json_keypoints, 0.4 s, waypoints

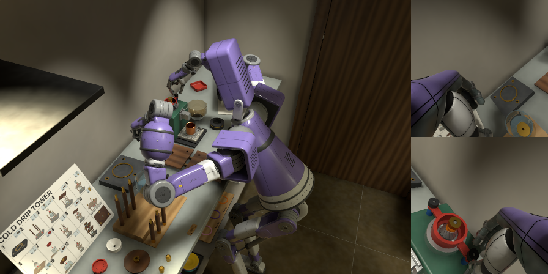R 579 -333 232, 0 -1 -100, 93 36 0, 25, tips 15 27 124, 24 67 126, 7 67 125, -10 40 66. L 418 250 384, 0 0 -100, -99 15 0, 43, tips 15 -18 124, 24 -75 126, 6 -76 125, -10 -40 66. Base. Camera -230 1179 1313, 30 -71 -64, -92 -39 1
{"right": {"points": [579.6, -332.8, 351.8, 558.5, -341.5, 231.8, 600.5, -325.5, 231.7], "thumb": [14.6, 26.8, 124.1], "index": [23.5, 66.9, 125.7], "middle": [6.5, 66.6, 124.9], "ring": [-9.9, 40.4, 65.9]}, "left": {"points": [417.8, 250.8, 504.5, 387.3, 255.1, 384.3, 449.3, 245.8, 384.6], "thumb": [14.6, -17.7, 124.0], "index": [23.6, -75.1, 125.6], "middle": [6.1, -75.6, 125.1], "ring": [-9.9, -40.2, 66.2]}, "base": [0.0, 0.0, 0.000]}

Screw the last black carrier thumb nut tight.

{"right": {"points": [580.0, -332.9, 334.0, 559.3, -342.3, 214.1, 600.2, -323.7, 214.0], "thumb": [14.9, 26.6, 123.8], "index": [23.2, 66.8, 125.3], "middle": [6.5, 66.7, 124.9], "ring": [-9.8, 40.4, 66.0]}, "left": {"points": [417.9, 250.7, 504.4, 387.6, 255.0, 384.3, 449.0, 245.8, 384.5], "thumb": [14.7, -18.6, 124.0], "index": [23.6, -74.5, 125.6], "ring": [-9.9, -40.2, 66.3]}, "base": [-0.2, 0.0, 0.000]}
